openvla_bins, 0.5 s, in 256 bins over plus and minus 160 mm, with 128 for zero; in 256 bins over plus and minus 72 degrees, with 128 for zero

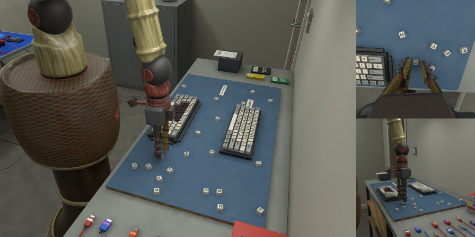R -58 98 920, 0 82 57, -24 55 -80, 28. Base. Camera 657, 0 -82 -57

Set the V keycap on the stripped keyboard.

127 136 134 128 130 130 54 128 128 128
